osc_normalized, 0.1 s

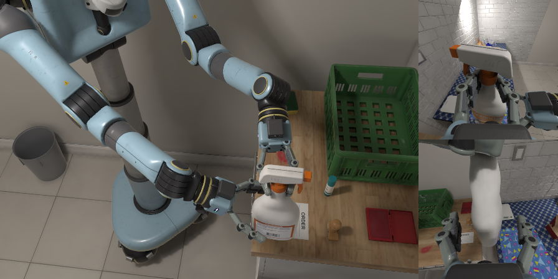R 762 17 385, 69 60 -41, 65 -76 -1, 103. L 776 24 505, 77 -59 -25, -62 -78 -5, 30. Camera 1039 -306 1243, -50 33 -80, 61 79 -5

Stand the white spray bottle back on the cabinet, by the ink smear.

[-0.088, -0.077, 0.053, 0.000, 0.000, 0.000, -1.00, -0.016, 0.022, -0.002, -0.001, 0.005, 0.019, 0.58]
